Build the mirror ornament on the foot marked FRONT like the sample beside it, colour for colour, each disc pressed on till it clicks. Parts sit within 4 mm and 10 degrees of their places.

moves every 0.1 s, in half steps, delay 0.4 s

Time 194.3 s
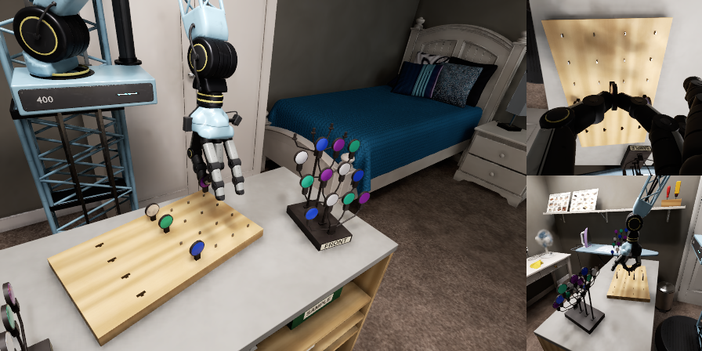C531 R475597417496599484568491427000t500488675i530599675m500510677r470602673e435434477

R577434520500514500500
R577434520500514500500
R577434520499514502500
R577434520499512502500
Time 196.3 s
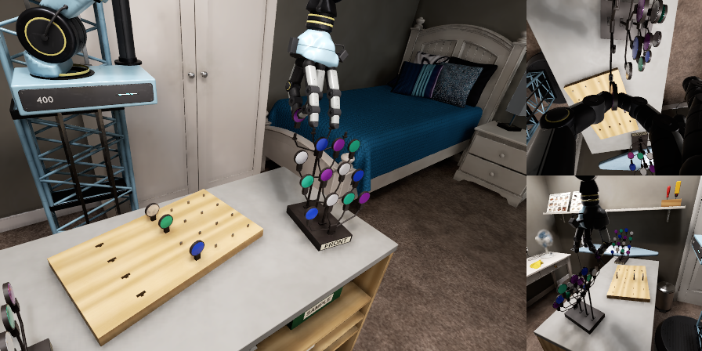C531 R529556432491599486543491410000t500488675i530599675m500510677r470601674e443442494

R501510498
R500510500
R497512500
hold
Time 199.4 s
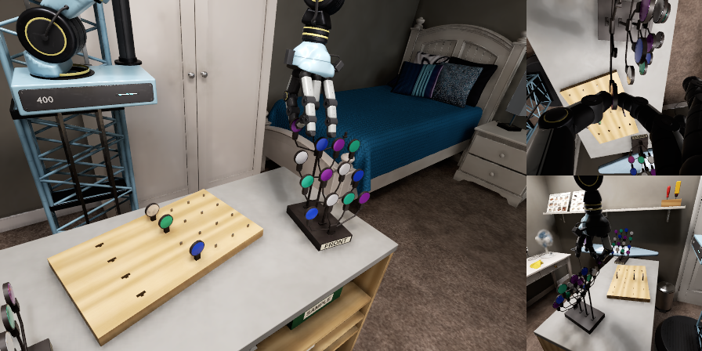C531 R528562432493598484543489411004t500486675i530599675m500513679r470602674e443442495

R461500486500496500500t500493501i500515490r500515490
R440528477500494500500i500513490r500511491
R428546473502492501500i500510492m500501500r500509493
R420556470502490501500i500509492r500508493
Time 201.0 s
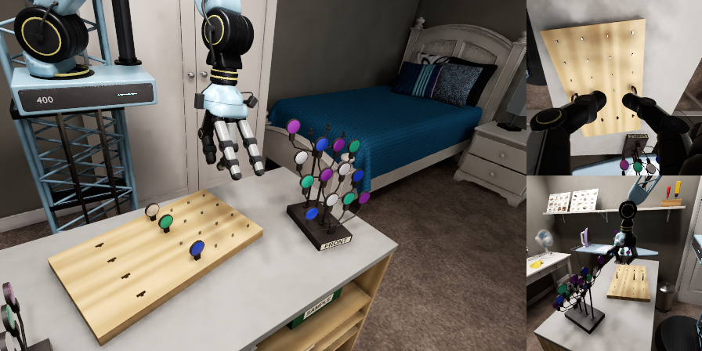C531 R478587413496599484564490424021t500477676i530624657m500521678r470623658e431431481

R429572474502490501500e516524425
R446576479502492501500e525532426
R464574488500494500500e527538430
R482564494e526536442
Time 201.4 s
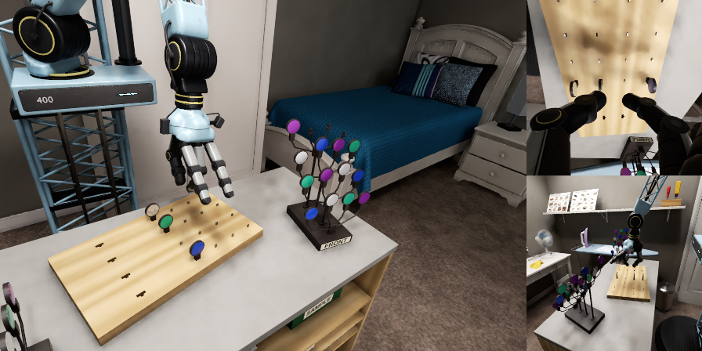C531 R459602405497599483571491431021t500477676i530624657m500521678r470623659e431433465

R494552498e524534458
R500536500e518524473
R500520500e510514483
R499508502e504506491
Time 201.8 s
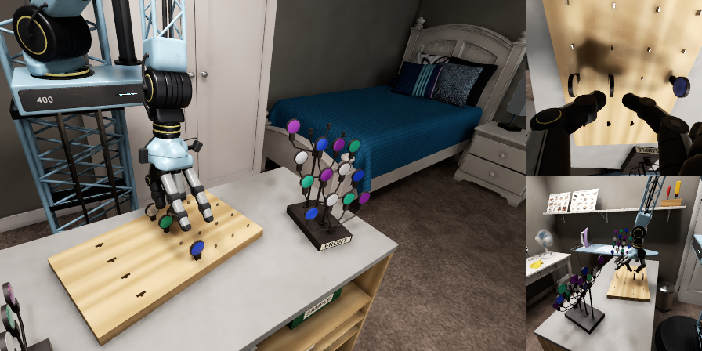C531 R450617402497599484574491434021t500477676i530624657m500521678r470623659e437441451

R500502500e500502497
Re498500499
hold
Rt500502500m500499500r500502498
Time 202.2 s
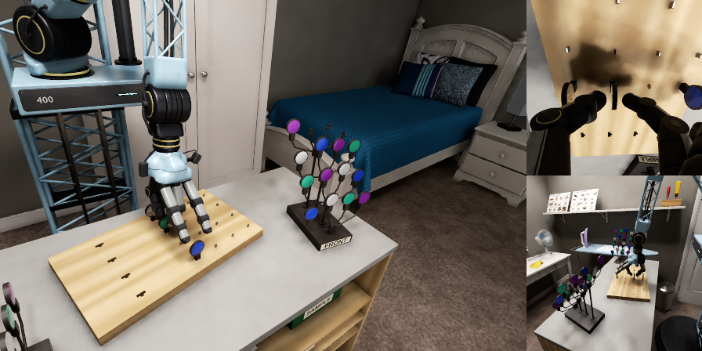C531 R450623402497599484574491434021t500477676i530624657m500521678r470623659e440444447

Rt500505500m500496500
Rt500505500
Rt500505500m500495500
Rt500505500m500495500
Rt500505500m500495500
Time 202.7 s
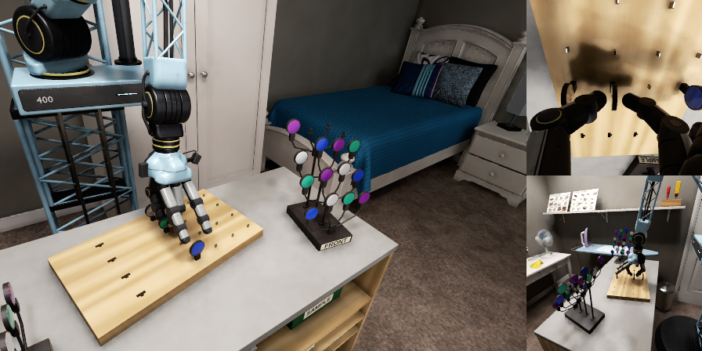C531 R450623402497599484574491434020t500478676i530624657m500521678r470622659e440444446

Rt500505500m500495500
Rt500505500m500495500
Rt500501500m500499500
Rt500510496i500497503m500484493r500501499
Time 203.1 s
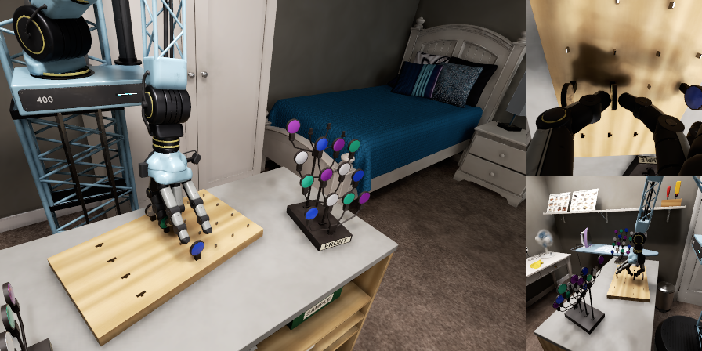C531 R450623402497599484574491434008t500484676i530624657m500515678r470622659e440444446

Rt500520490i500493506m500469483r500497502
Rt500527484i500493506m500460474r500494505
R500498500i500492506r500493506
R500488500t500527485i500492506m500460475r500494504
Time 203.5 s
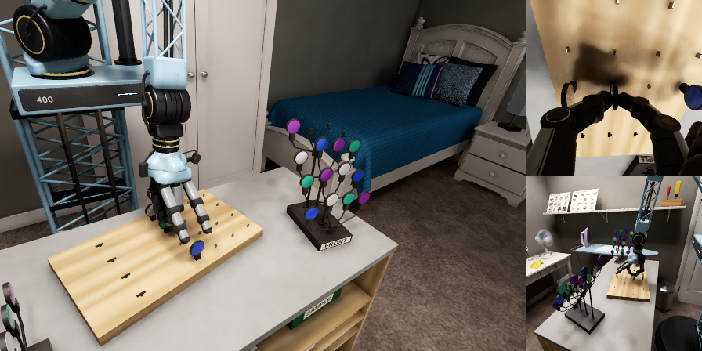C531 R450623402497599484574491434002t500487676i530624658m500512678r470622660e440444446

R502474501i500492506r500495503
R509450502i500492505r500495503e479468542
R521432506500502500500i500492505r500493504e474460561
R541418508500506500500i500492505r500492504e470458570
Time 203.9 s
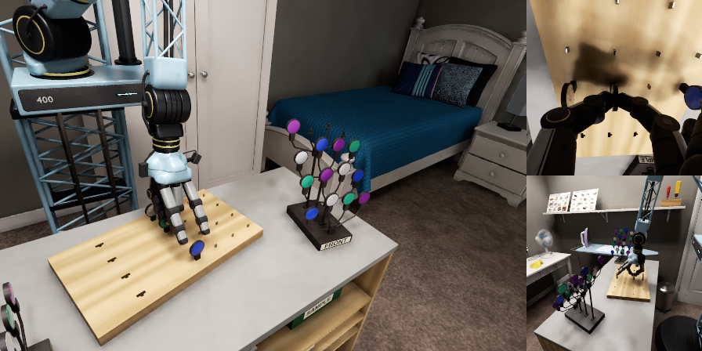C531 R450622402497599484574491434000t500489675i530616664m500511677r470613667e440444447

R560414510502508501500i500492504r500493504
R572416511502508501500r500494503
R578420513499510502500i500496502r500494503
R579422514499510502500i500496502m500460474r500496502
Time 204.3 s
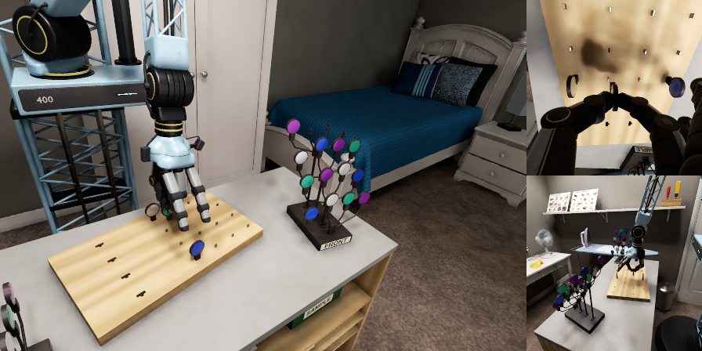C531 R455608403497599484573491432000t500489675i530605672m500511677r470604672e434436458

R580422513500510500500i500496502r500496501
R580424513500510500500
R579424512500510500500
R581426516499510502500
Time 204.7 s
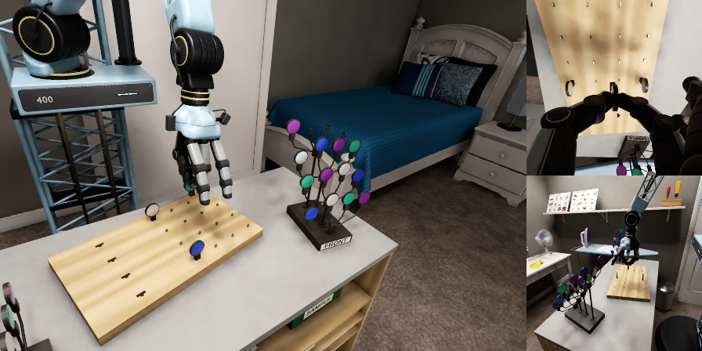C531 R469593406496599484569491428000t500489675i530599675m500511677r470598675e430432469

R580426513499512502500
R581426516500510500500
R582426517500510500500
R583428520500512500500e519514522
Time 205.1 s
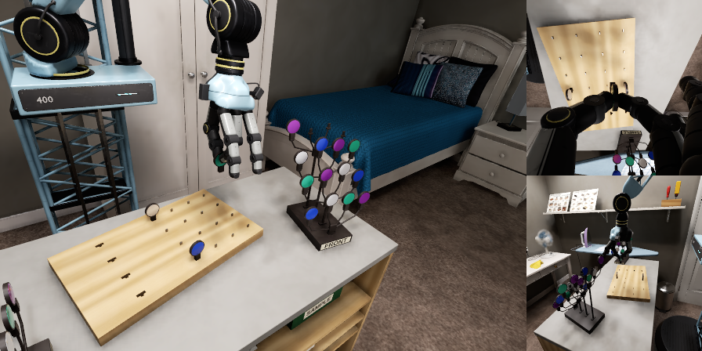C531 R486576409495599485563491423000t500489675i530595676m500511677r470594676e428430477

R584432525500512500500e524518521
R586436532500510500500e527520518
R585442536500508500500e530522517
R587456548500508500500
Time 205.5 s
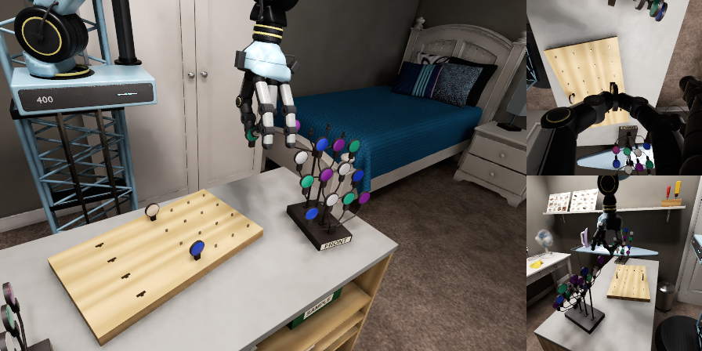C531 R505558413493599485555492417000t500489675i530595676m500511677r470594676e431431483

R586472559500510500500
R578492569498508499500
R567512570498506499500
R548532556501506498500
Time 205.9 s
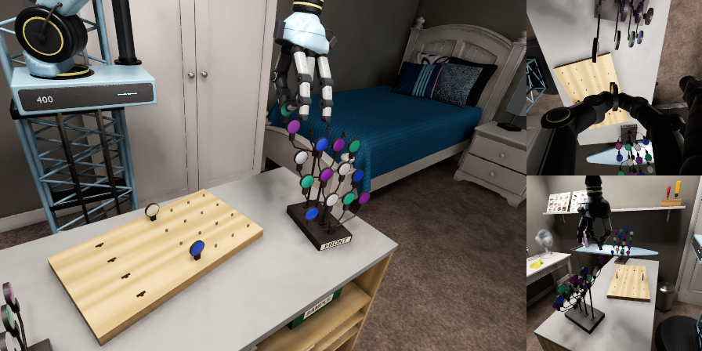C531 R524546421492599486549492413000t500489675i530595676m500511677r470594676e437436487

R532544534
R516538515501502498500
R504526505
R499512502
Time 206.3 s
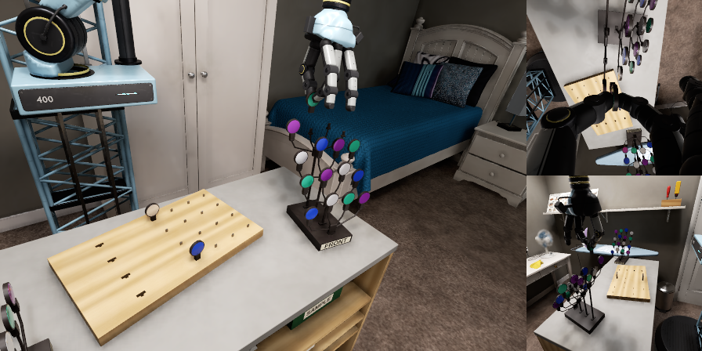C531 R538547435491599486544491411000t500489675i530595676m500511677r470594676e445444492

hold
hold
hold
R497500500
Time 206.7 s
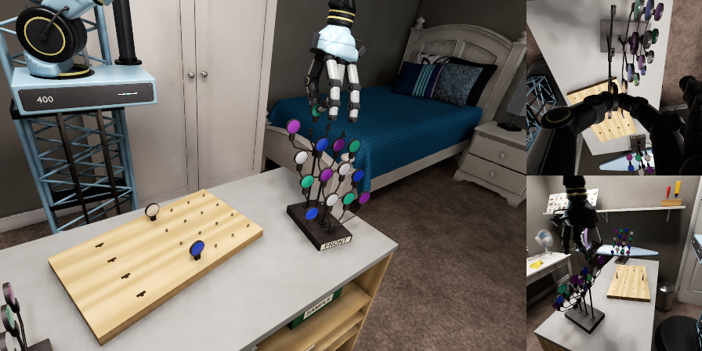C531 R540553437491599486544491410000t500489675i530595676m500511677r470594676e448446493

R496502499498500499500
R493504500497500498500
R490504500497500498500
R493502500497500498500
R494502498
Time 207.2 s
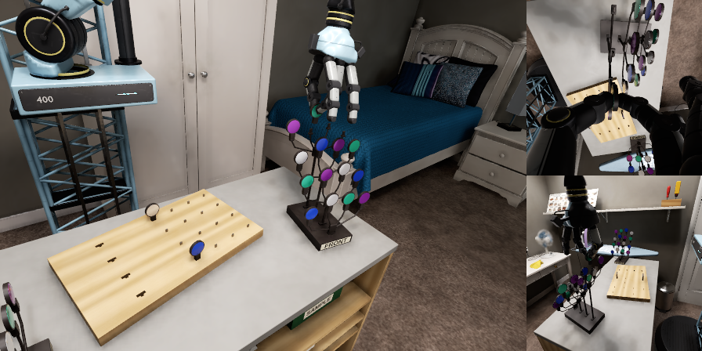C531 R540554437491599486544491410000t500489675i530595676m500511677r470594676e448446493

hold
hold
hold
R500504500e506508509
